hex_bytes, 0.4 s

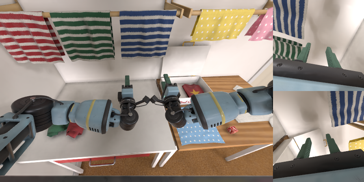R 147 348 429, -5 -10 99, 2 -99 -10, 44. L -47 352 421, -7 -10 99, -1 99 10, 45. Base. Head 0 45. Camera 751, 0 71 71, 100 0 0

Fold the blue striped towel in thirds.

80B9179294888128079A380F6ED91AB8080B814962800800800800800
